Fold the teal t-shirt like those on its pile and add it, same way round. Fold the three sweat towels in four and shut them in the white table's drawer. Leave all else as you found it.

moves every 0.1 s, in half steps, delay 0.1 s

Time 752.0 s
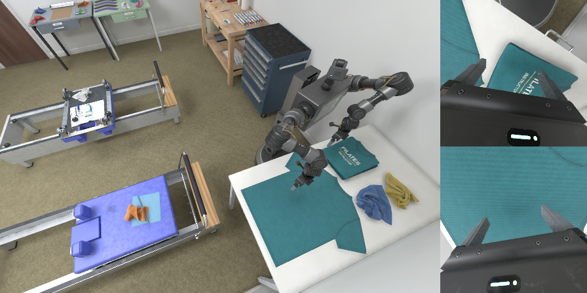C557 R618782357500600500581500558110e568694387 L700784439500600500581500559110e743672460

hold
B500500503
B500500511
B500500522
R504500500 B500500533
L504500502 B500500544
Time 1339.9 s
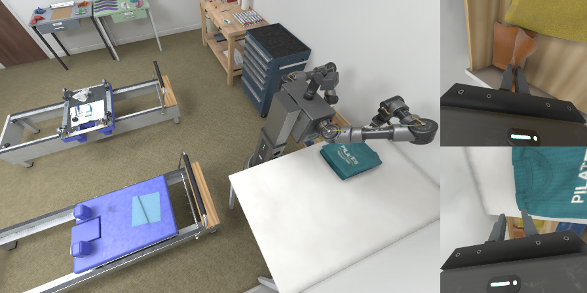C557 R768763452533594511418534454033e740683386 L739831542549585519421553469007e708730576

L470520490504500494500
L472520488502500494500
L474516490502500496500
L480512494502500496500
hold
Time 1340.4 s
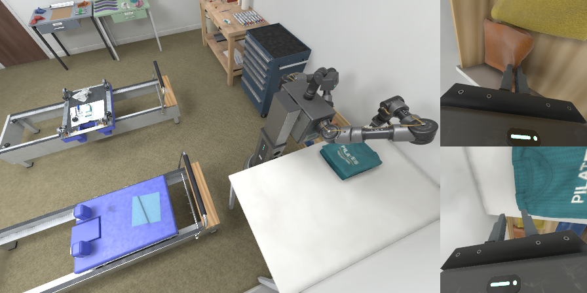C557 R768763452533594511418534454033e740683386 L732836539553582520423557471007e710737569

L498502498
hold
hold
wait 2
L494502500
L488506498
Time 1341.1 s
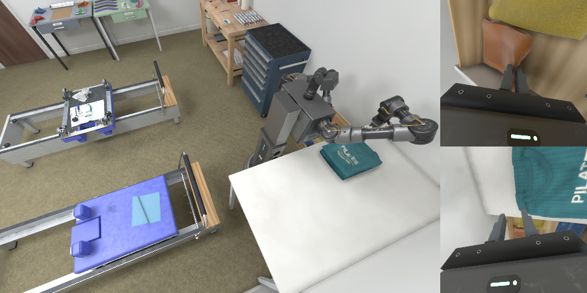C557 R768763452533594511418534454033e740683386 L731837539554582521424558471007e710738567

L480510494
L476512492
L474514490500500498500
L474514490e506518466
L474516492e506510454
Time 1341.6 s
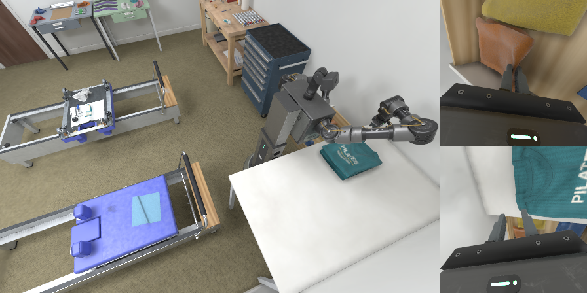C557 R768763452533594511418534454033e740683386 L726839537554581521424558471007e711742563

L476514492502500498500e512502444
L476514490e506512446
L474514490e502520454
L474514492500498498500
L476514492
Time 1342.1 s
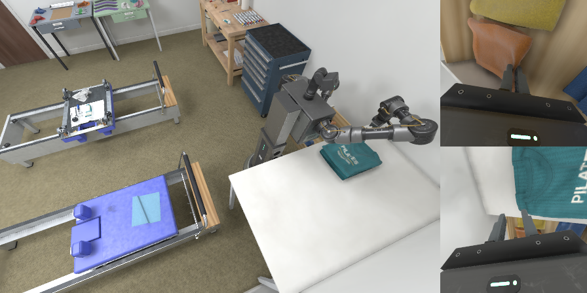C557 R768763452533594511418534454033e740684386 L719843535555581521425559471007e713745551

L480512492502500498500
L486508494
L492504498
hold
hold
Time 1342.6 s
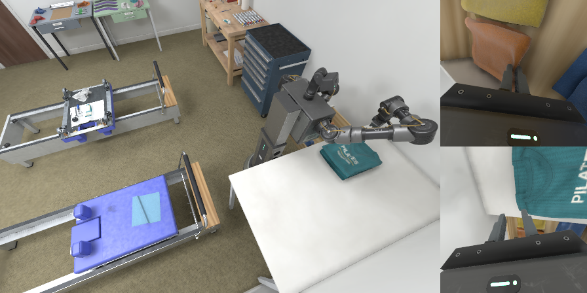C557 R768763452533594511418534454033e740684386 L715846533556580522425560471007e712750544

L500500500
hold
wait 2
L498506498
L498510498498500500507
hold
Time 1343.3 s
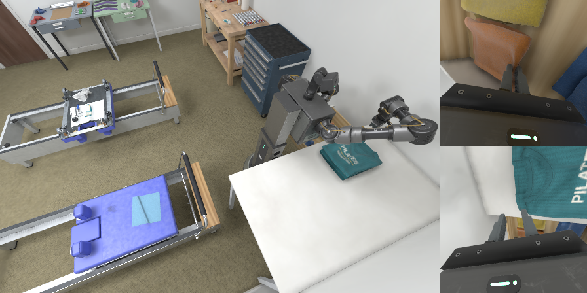C557 R768763452533594511418534454033e740684386 L715846533556580522425560471007e712750544

L498502500500500498513
L496496498e502494476
L494492496e504486470
L492486496e506480468
L486482494500500502500e504480468
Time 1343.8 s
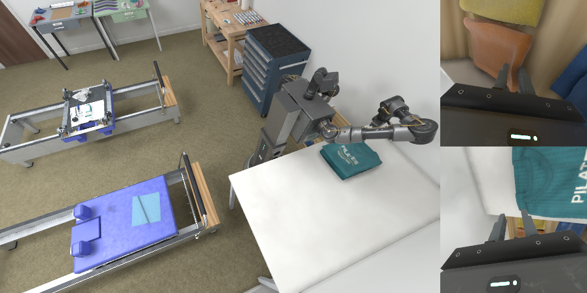C557 R768763452533594511418534454033e740683386 L714846533557580521426560471022e712750541

L482472496498500506500e506466484
L482464496496500512500
L486450498494500518500
L492438500492500524496
L502428504488500528500
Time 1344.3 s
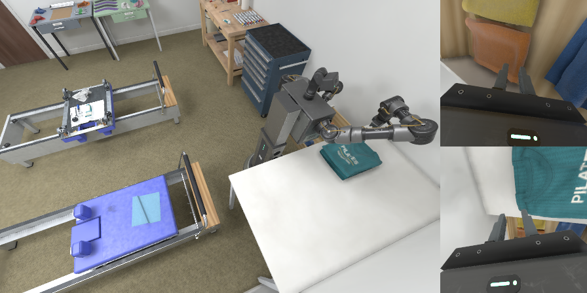C557 R768763452533594511418534454033e740683386 L710838531550584519421554470022e714739542

L510420508484502530493
L514416514482502530500
L516416518482502526497
L514432520482502520500
L510448520484502516500
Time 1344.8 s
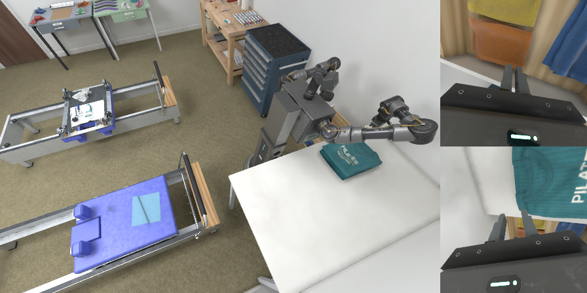C557 R768763452533594511418534454033e740683386 L712818534528596507411529465008e706715575

L506472514
hold
hold
hold
L496500512494500498500
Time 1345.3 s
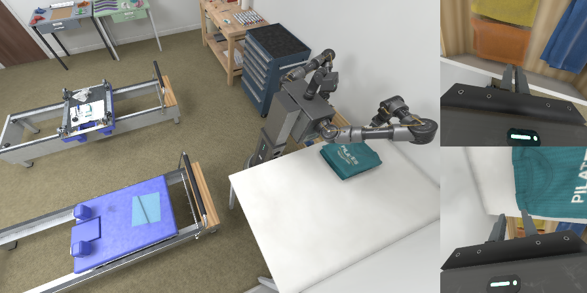C557 R768763452533594511418534454033e740683386 L714811537521598500409520464008e699710587

L490500526488502496503
L486502542480502494503e434522600
L484504552474502492503e406536622
L484504552470502490497
L484504548470504490500
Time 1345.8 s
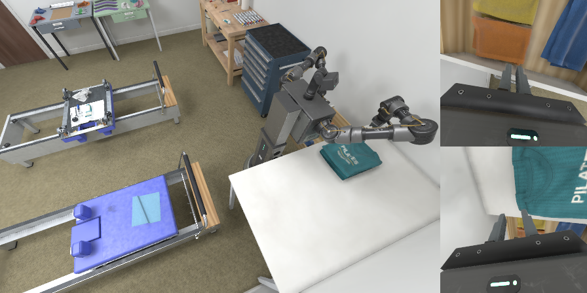C557 R768763452532594511418534454033e740683386 L711812544525596488409519463011e687714606

L486506542472504490500
L488508538472504492500
L488512534470504494500
L488516534470504496495
L488520532470504496500
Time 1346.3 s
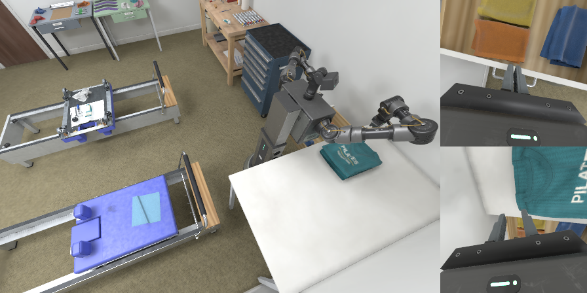C557 R768763452532594511418534454033e740683386 L708814555531587463409516461004e655728629

L490524530470504496500
L490528524470504496500
L492532518470504496500
L496534510470504496500
L500538504470504496500
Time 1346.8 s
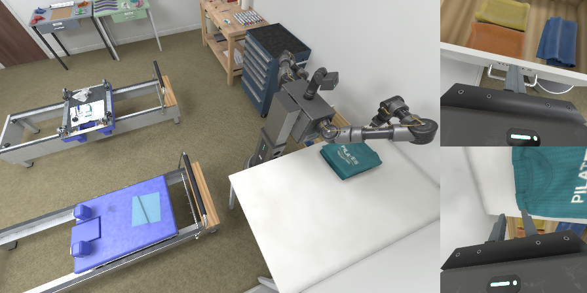C557 R768763452533594511418534454033e740683386 L705820562532573440408509461000e637738634

L500546498470504498500
L500554496470504498500
L502556494472504496500e524552486
L504550492474504496500
L506534482484502498500
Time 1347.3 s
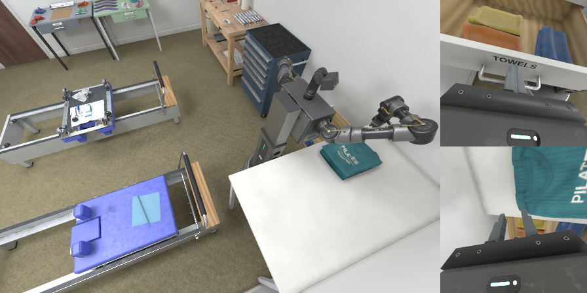C557 R768763452533594511418534454033e740684386 L705833562531553421407501463000e638750632

L508520476
L506508482
L502502492
hold
hold
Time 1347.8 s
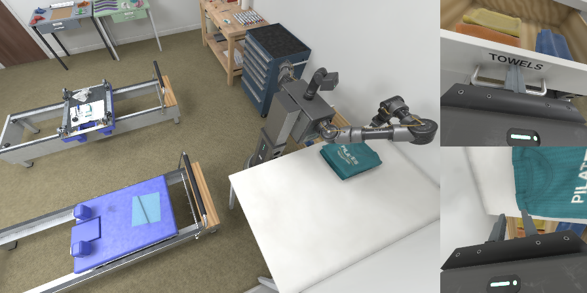C557 R768763452533594511418534454033e740684386 L706838558531547418407499464000e642756630

hold
hold
L502500496498500498500
L504500492
L504500488
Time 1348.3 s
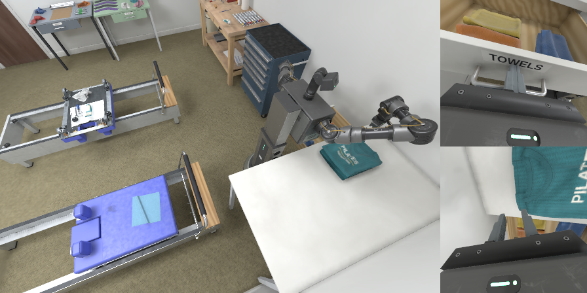C557 R768763452533594511418534454033e740684386 L706838558532547417407500464000e642756630

L506500482
L508500476
L510500474
L510498470
L512498466
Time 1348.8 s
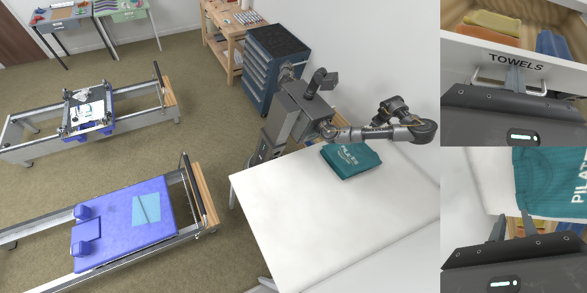C557 R768763452533594511418534454033e740684386 L708838554532547417407500464000e643757629

L514498462
L516498458
L516498454
L518498452
L518498450
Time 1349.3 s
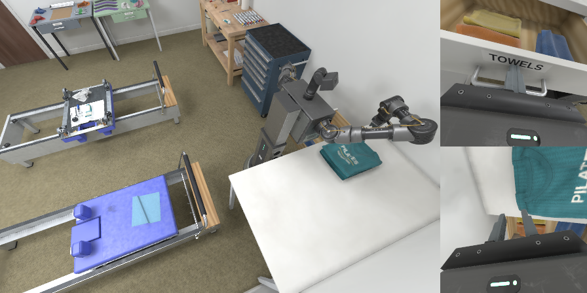C557 R768763452533594510418534454033e740684386 L711838545532547417407500464000e648760627

L518498448
L518498448
L518498448
L520498446
L520498446e538512476
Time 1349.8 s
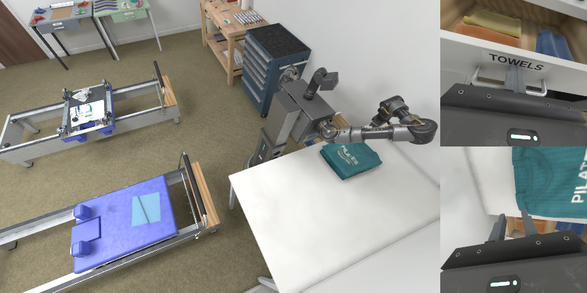C557 R768763452533594510418534454033e740684386 L716838534532547417407500464000e655764623

L520498446
L520498446
L520498446
L520498446
L518498446
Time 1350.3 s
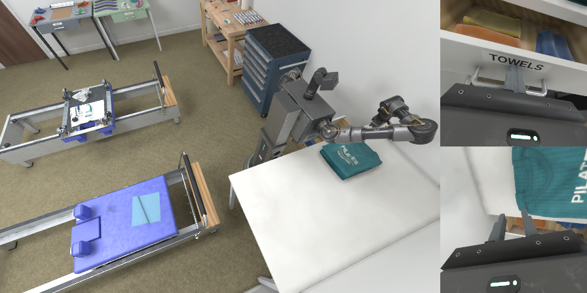C557 R768763452533594510418534454033e740683386 L721838521532547417407500464000e663767617

L518498446
L518498446
L520498446
L518496446
L518498448
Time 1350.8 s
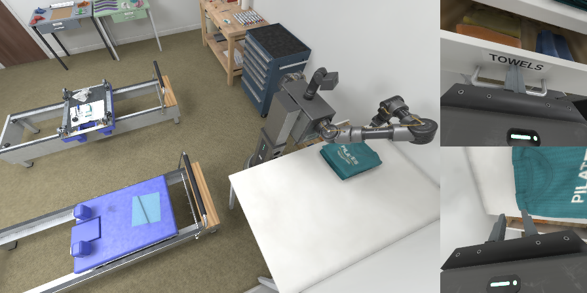C557 R768763452533594510418534454033e740683386 L725838509532547417407500464000e671771610

L518498450
L518498452
L516498456
L516498456e528504470
L514498460
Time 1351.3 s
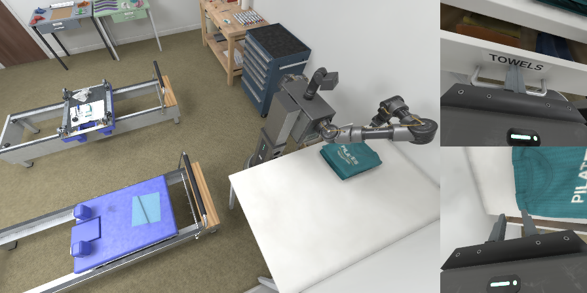C557 R768763452533594510418534454033e740683386 L729838498532547417407500464000e677774603

L514498462
L512498464
L512496466
L510498470
L510498470
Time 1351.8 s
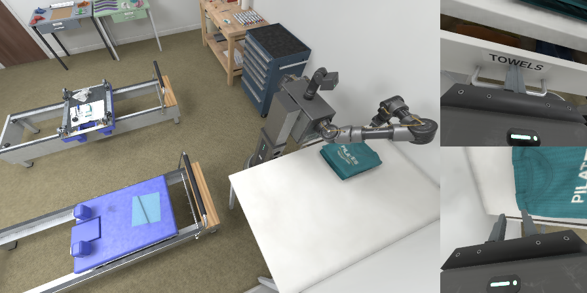C557 R768763452533594510418534454033e740683386 L732838490532547418407500464000e682775597

L510498472
L508498476
L508498478
L506498482
L504498486
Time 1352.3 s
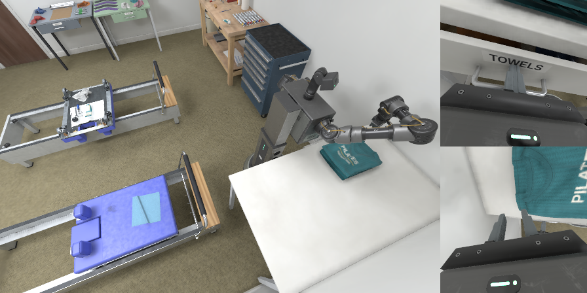C557 R768763452533594510418534454033e740683386 L734838485532547417407500464000e685776592

hold
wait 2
L502498492
L504498488
L504498484
L504498482
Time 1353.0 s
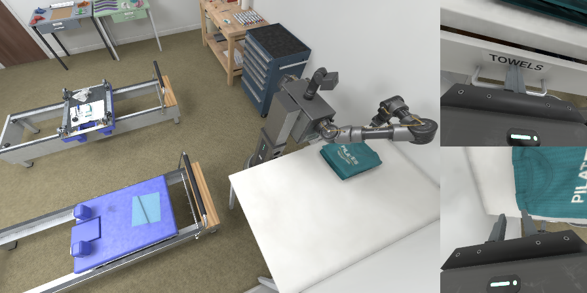C557 R768763452533594510418534454033e740683386 L735838484532547417407500464000e686777591

L504498482
L506498482
L506498482
L504498482
L504498484
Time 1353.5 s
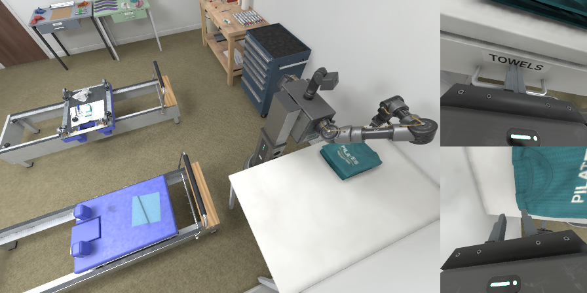C557 R768763452533594510418534454033e740683386 L736838481532547417407500464000e687777589

L504498484
L504498484
L504498484
L504498484
L504498486
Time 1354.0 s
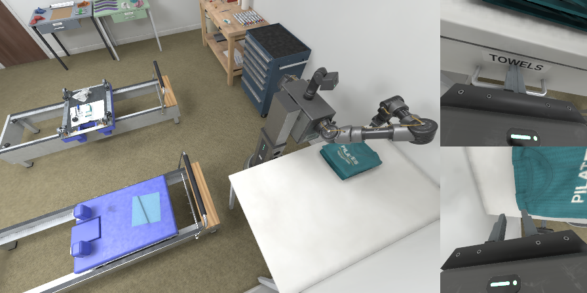C557 R768763452533594510418534454033e740683386 L737838479532547417407500464000e688778586

L504498486
L504498482
L506498480
L500500498500500500500
hold
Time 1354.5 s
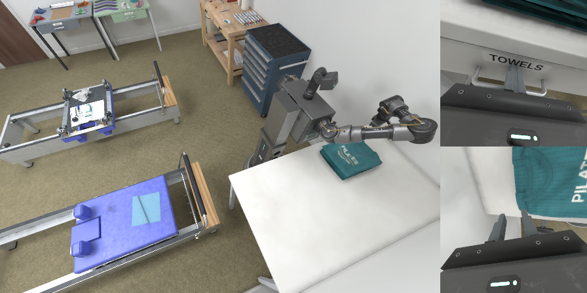C557 R767763452533594510418534454033e740683386 L737838479532547418407500464000e688778586

hold
hold
hold
R500500500
R500500500 L498498500500500500510
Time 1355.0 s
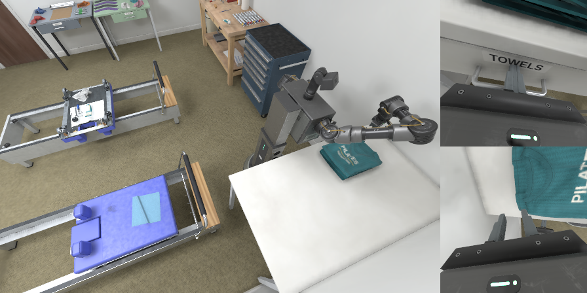C557 R768763452533594510418534454033e740683386 L737838479532547418407500464000e688778586

L494496512500500500508
L488492530502500500519
L480486550504502502500
L476480562506502502521
L476470564510500504500
